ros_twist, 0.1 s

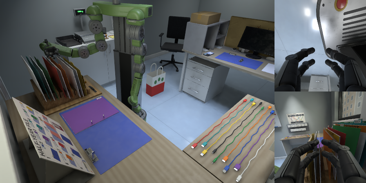R 487 -261 1105, 38 92 0, 92 -38 -7, 5, tips 18 -11 147, 18 11 147, -18 11 146, -18 -11 147. L 42 225 405, -33 11 -94, -26 -97 -2, 29, tips 18 23 146, 18 -22 147, -18 -22 147, -18 22 147. Base. Camera 1228 860 1576, -73 -41 -55, -49 87 1

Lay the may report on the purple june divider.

right_twist: {linear: {x: -0.003, y: 0.021, z: -0.080}, angular: {x: 0.00, y: 0.02, z: 0.11}}
right_gripper: {position: 0.006}
right_thumb: {thumb_x: 0.000, thumb_y: 0.000, thumb_z: 0.000}
right_index: {index_x: 0.000, index_y: 0.000, index_z: 0.000}
right_middle: {middle_x: 0.000, middle_y: 0.000, middle_z: 0.000}
right_ring: {ring_x: 0.000, ring_y: 0.000, ring_z: 0.000}
left_twist: {linear: {x: 0.000, y: 0.000, z: 0.000}, angular: {x: 0.00, y: 0.00, z: 0.00}}
left_gripper: {position: 0.029}
left_thumb: {thumb_x: 0.000, thumb_y: 0.000, thumb_z: 0.000}
left_index: {index_x: 0.000, index_y: 0.000, index_z: 0.000}
left_middle: {middle_x: 0.000, middle_y: 0.000, middle_z: 0.000}
left_ring: {ring_x: 0.000, ring_y: 0.000, ring_z: 0.000}
cmd_vel: {linear: {x: 0.000, y: 0.000}, angular: {z: 0.00}}
